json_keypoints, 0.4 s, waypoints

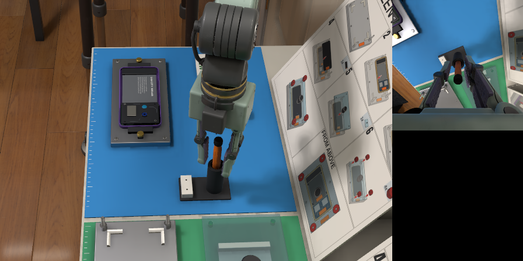R 876 156 83, 0 1 -100, 34 94 1, 30. Camera 1552 73 851, -69 5 -72, 2 100 5
{"arm": {"points": [876.5, 155.0, 203.2, 867.9, 132.1, 83.1, 884.8, 179.4, 83.4]}}

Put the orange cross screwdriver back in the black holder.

{"arm": {"points": [872.3, 153.6, 266.5, 856.9, 111.8, 146.3, 887.4, 196.7, 146.7]}}
